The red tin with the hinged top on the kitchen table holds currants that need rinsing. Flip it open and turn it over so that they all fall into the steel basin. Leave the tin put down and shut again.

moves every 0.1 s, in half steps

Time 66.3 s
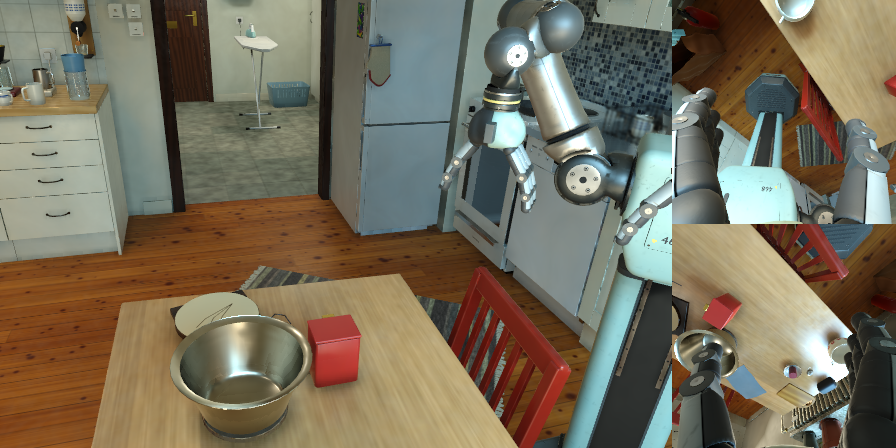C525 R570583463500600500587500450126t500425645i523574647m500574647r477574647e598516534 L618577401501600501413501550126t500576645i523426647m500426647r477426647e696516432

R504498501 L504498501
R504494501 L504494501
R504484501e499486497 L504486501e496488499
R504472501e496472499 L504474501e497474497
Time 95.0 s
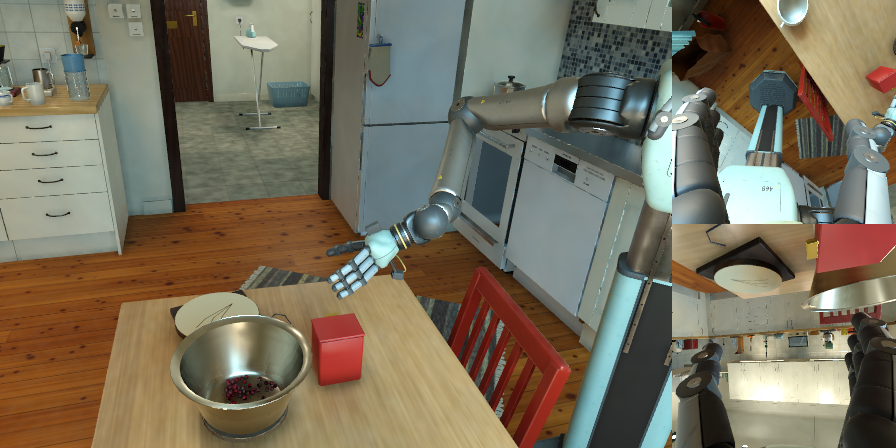C525 R506644503413549494507500400126t500424645i523574646m500574647r477574647e589577577 L619539402501600501413501550126t500576645i523426647m500426647r477426647e696478431

R498430499502500488500e586560528
R498446499501500490500e566568506
R500468500500500494500e537548496
R504486501e514520496
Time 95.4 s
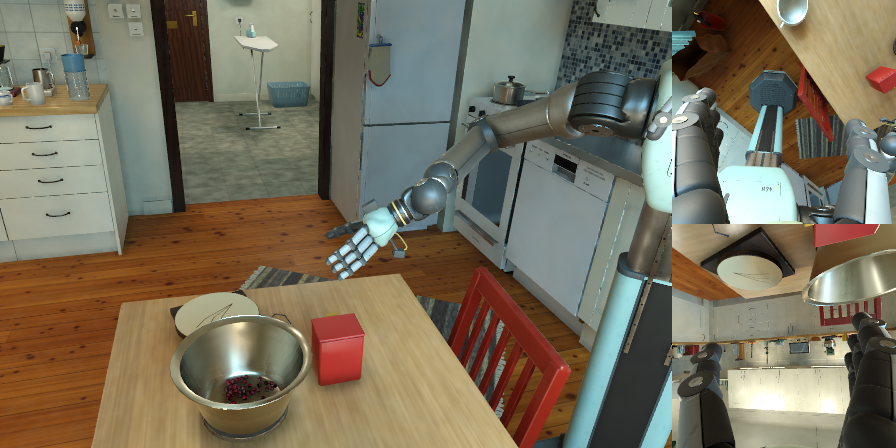C525 R505635503416555494507500400126t500424645i523574647m500574647r477574647e603589580 L618539401501600501413501550126t500576645i523426647m500426647r477426647e696478432

R504496499
hold
hold
hold
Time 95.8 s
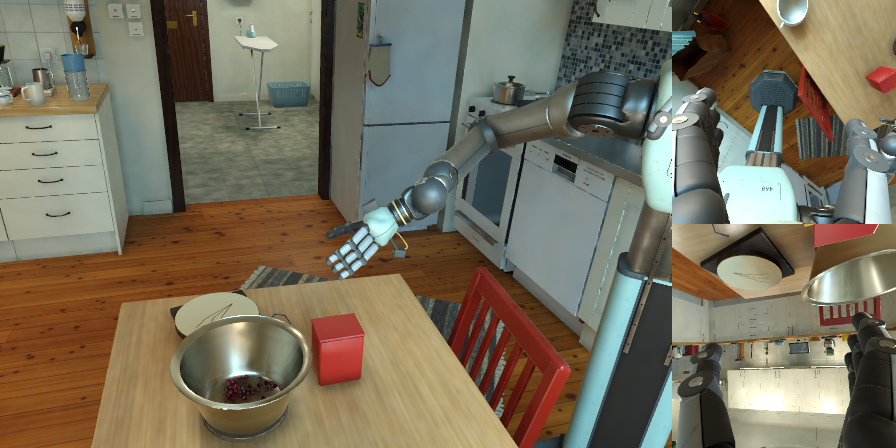C525 R506635503416555494507500400126t500424645i523574647m500574647r477574647e604589580 L618539402501600501413501550126t500576645i523426647m500426647r477426647e696478432

hold
hold
hold
hold
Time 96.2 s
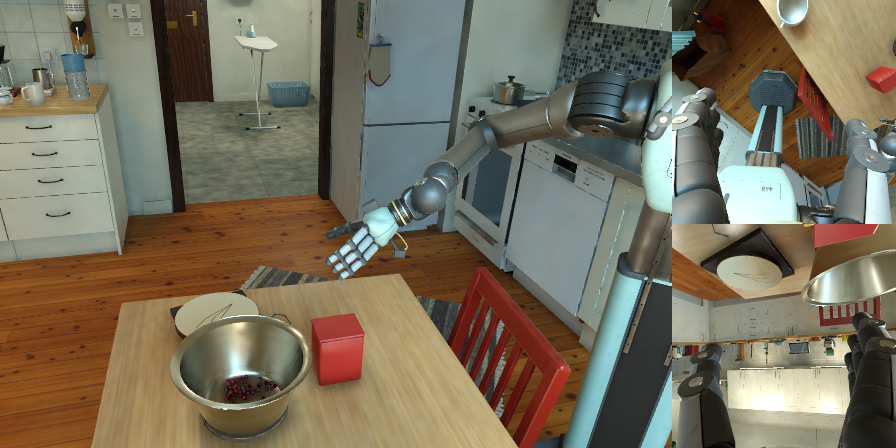C525 R505635503416555494507500400126t500424645i523574647m500574647r477574647e604589580 L618539401501600501413501550126t500576645i523426647m500426647r477426647e696478432

hold
hold
hold
hold
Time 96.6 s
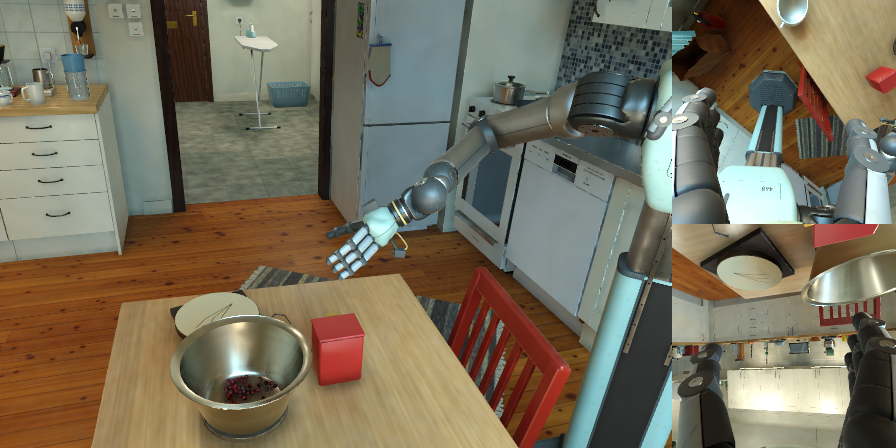C525 R505635503416555494507500400126t500424645i523574647m500574647r477574647e604589580 L618539401501600501413501550126t500576645i523426647m500426647r477426647e696478432

done
